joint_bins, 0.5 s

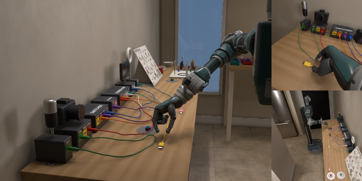R joints 81 72 -116 130 -155 27 -84, 415 -113 53, -6 51 -86, 99 12 0, 13, tips 15 27 124, 15 66 125, 6 43 74, -10 40 66, -21 39 59. Torso joints 740. Base. Camera 134 908 454, 35 -91 -23, -94 -35 -2

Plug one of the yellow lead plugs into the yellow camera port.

102 120 149 126 115 135 135 33 128 128 128 128 128 128 128 128 128 128 128 128 128 128 128 128 128 128 128
